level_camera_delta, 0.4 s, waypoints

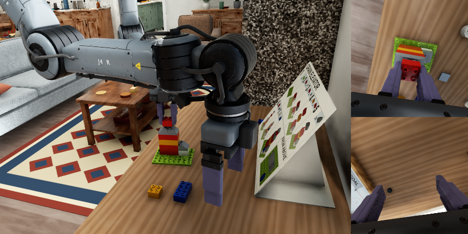R 71 308 407, 0 100 0, 50 0 86, 94. L -44 386 830, 0 100 0, 98 0 -18, 30. Base. Camera 1266, -2 41 91, 100 5 0

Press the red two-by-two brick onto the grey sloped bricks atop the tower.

L500507500500499500470
